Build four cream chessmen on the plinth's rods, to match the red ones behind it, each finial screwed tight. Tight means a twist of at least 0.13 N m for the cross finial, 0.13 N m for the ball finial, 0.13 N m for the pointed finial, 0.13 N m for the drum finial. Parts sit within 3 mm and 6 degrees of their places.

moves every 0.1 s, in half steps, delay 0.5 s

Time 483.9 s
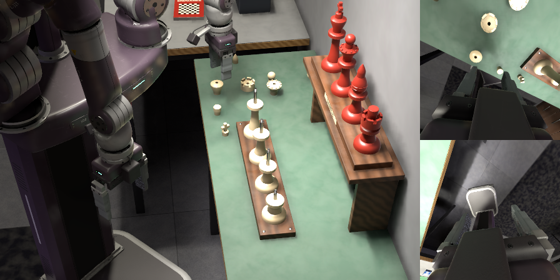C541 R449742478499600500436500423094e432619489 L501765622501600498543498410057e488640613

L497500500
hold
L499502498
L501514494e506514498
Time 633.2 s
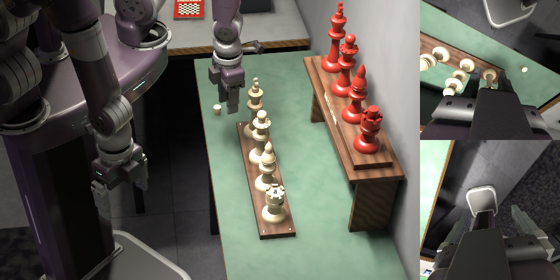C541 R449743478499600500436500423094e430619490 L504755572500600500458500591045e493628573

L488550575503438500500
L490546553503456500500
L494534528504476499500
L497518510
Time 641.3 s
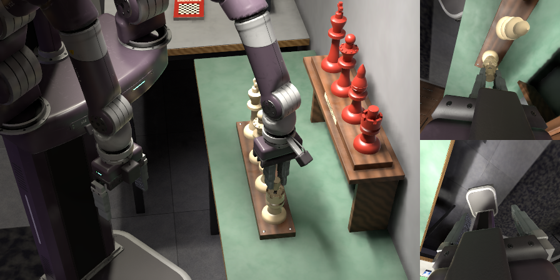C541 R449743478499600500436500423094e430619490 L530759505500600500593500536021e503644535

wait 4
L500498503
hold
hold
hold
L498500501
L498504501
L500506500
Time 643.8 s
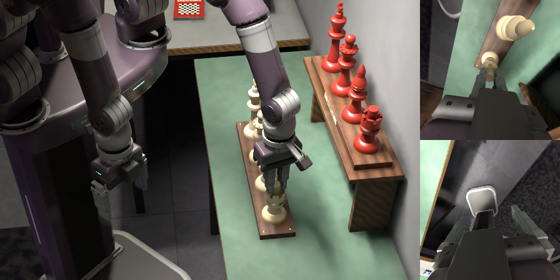C541 R449743478500600500436500423094e430619490 L531762505500600500593500536021e504647534

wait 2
L498500501500528500490
L497500500500560500500
L497500500502586499500
L500502500502602499500
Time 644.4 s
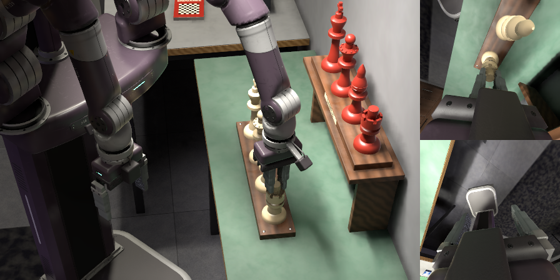C541 R449743478499600500436500423094e430619490 L531762505500600500593500536021e503647534

L499502498500612500500
L499502498500614500500
L499502498500612500500
L499502498500614500500
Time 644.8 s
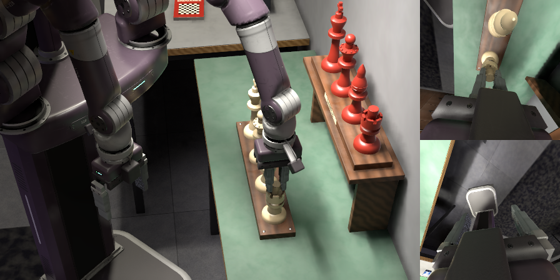C541 R449743478499600500436500423094e430619490 L531762505500600500600500507021e503647534

L499502498500614500500
L499502498500614500500
L498502497500614500500
L498502497499612498500
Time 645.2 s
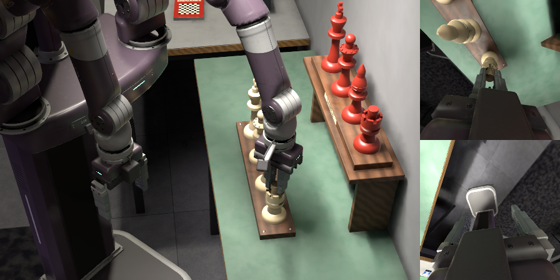C541 R449743478499600500436500423094e430619490 L531762505500600500565500424021e504647534

L498502497499612498500
L498502497502614499500
L496502498502614499500
L496502498500614500500
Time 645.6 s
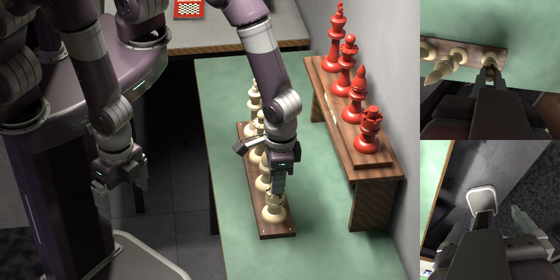C541 R449743478499600500436500423094e430619490 L531762505500600500496500400021e504648534

L496502498500614500500
L496502498500614500500
L496502498500614500500
L496502498499614498500
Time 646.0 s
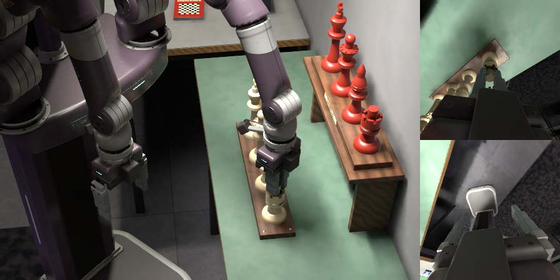C541 R449743478499600500436500423094e430619490 L531762505500600500422500437021e503648534

L496502498499614498500
L496502501500614500500
L496502501500614497500
L496502501500614497500
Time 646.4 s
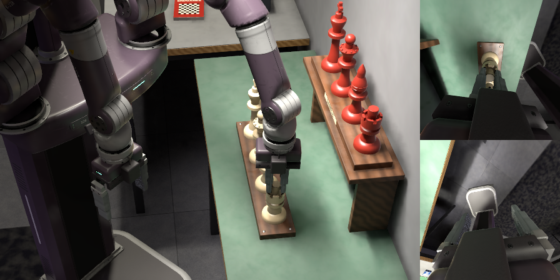C541 R449742478499600500436500423094e430619490 L531762504500600500401500517021e503648534

L497502500500612500500
L497502500500610500500
L497502500500596500500
L497502500500574500513
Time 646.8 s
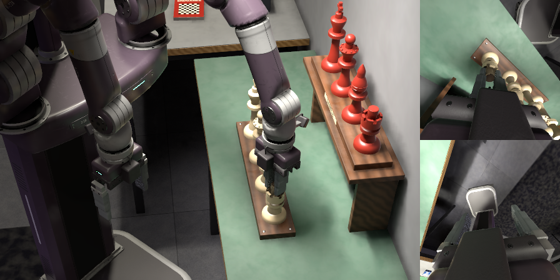C541 R449743478499600500436500423094e430619490 L530762505500600500448500585021e503648534

L497502500500540500500
L497500500500514500500
L498496501
L500496503500496500500
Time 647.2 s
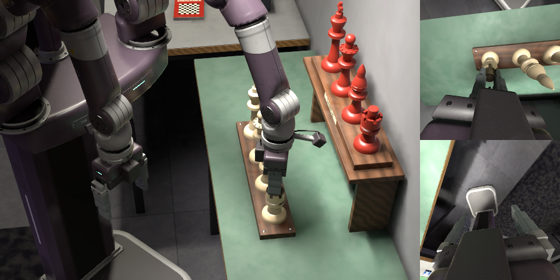C541 R449742478499600500436500423094e430619490 L530762505500600500527500596021e503648534

L501498502500472500500
L502498499499444498500
L502498499499418498500
L500498500498402501500
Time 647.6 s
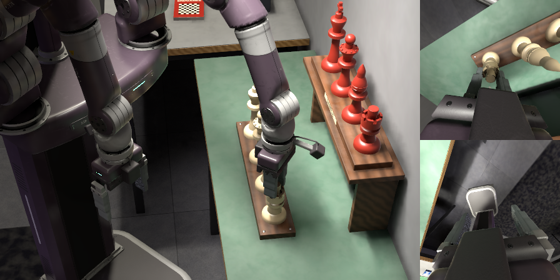C541 R449743478499600500436500423094e430619490 L530763505500600500551500586034e503648534

L498498501498394501500
L498498501500390500500
L498498501500392500500
L498498501500392500500
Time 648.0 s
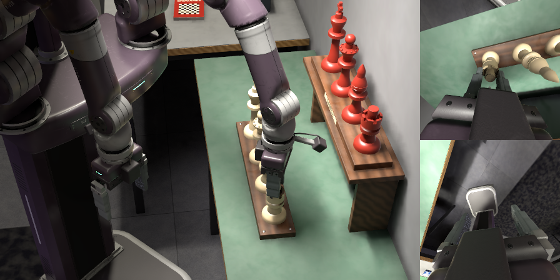C541 R449743478499600500436500423094e430619490 L531763505501600500524500597034e503648534

L498498501500392500500
Re500500500 L498500501498392501500e506498495
L497500502498390501500
L498498501500392500500
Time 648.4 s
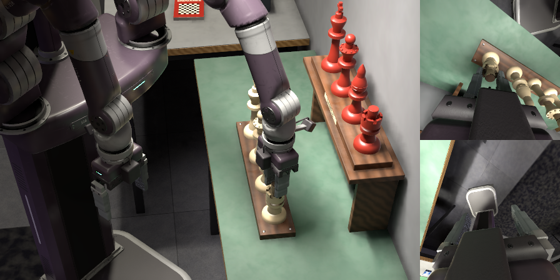C541 R449743478499600500436500423094e430619490 L531762504500600500447500585034e503648534

L498498501500394500500
L498498501498392501500
L498498501498392501500
L498498501500390500500
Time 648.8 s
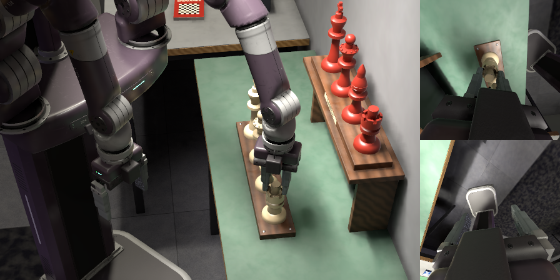C541 R449742478500600500436500423094e430619490 L531763505500600500402500519034e503648534

L498498501500392500500
L498498501498390501500
L498498501498392501500
L498498501500392500500
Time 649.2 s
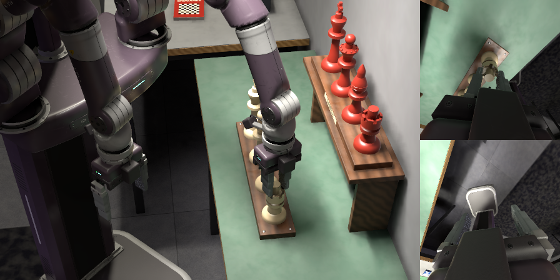C541 R449743478499600500436500423094e430619490 L531763505500600500419500442034e503647533

L498498501500392500500
L498498501499390498500
L498498501499392498500
L498498501498396501500
